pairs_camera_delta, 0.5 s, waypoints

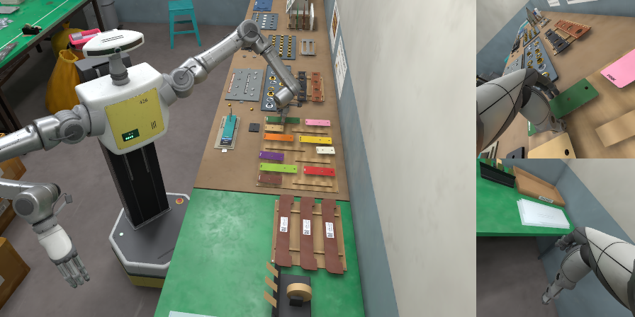R -492 322 1061, 2 73 68, 62 53 -58, 104, tips 9 -10 133, 25 112 135, 7 113 135, -11 113 131. L 243 -213 1873, 2 74 68, -11 67 -73, 58, tips 12 -13 134, 26 -88 135, 7 -87 136, -11 -44 71. Base. Camera 1139, -2 -73 -68

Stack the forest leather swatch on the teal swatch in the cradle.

R: position x=+0 y=+0 z=+0 rotation rx=+0.0 ry=+0.0 rz=+0.0 | L: position x=+0 y=+0 z=+1 rotation rx=+0.0 ry=+0.0 rz=-0.1 grip=-26 thumb thumb_x=+1 thumb_y=-12 thumb_z=-1 index index_x=+0 index_y=+9 index_z=-1 middle middle_x=+0 middle_y=+8 middle_z=-1 ring ring_x=+0 ring_y=+0 ring_z=-1 | base forward=+0 left=+0 turn_left=+0.0
